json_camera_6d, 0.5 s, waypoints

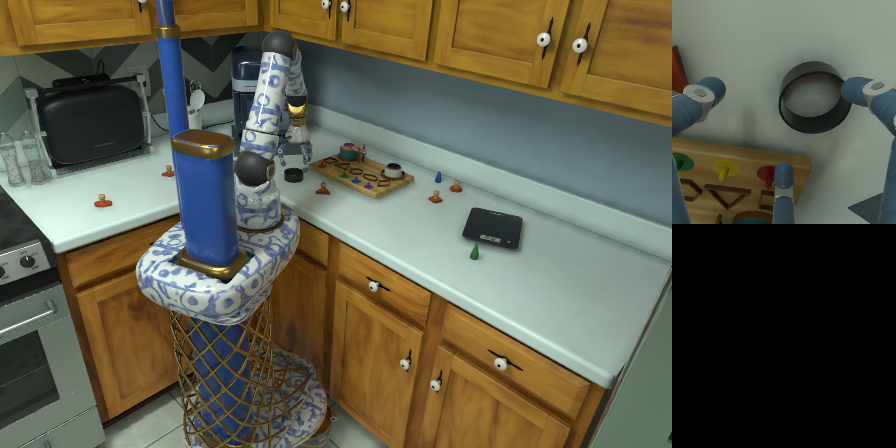R -137 -224 1829, -1 87 50, -44 -45 78, 97, tips 0 -56 147, 48 28 147, -49 28 147. Base. Camera 795, 4 -87 -50
{"arm": {"position": [-0.137, -0.224, 1.829], "rotation": [-0.898, 0.211, -0.385, -0.439, -0.454, 0.775], "gripper": 0.097, "thumb": [0.000, -0.056, 0.147], "index": [0.048, 0.028, 0.147], "middle": [-0.049, 0.028, 0.147]}, "base": [0.000, 0.000, 0.000]}

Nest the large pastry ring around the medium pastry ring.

{"arm": {"position": [-0.145, -0.222, 1.830], "rotation": [-0.906, 0.182, -0.382, -0.422, -0.459, 0.782], "gripper": 0.097, "thumb": [0.000, -0.057, 0.147], "index": [0.048, 0.028, 0.147], "middle": [-0.049, 0.029, 0.147]}, "base": [0.000, 0.000, 0.001]}
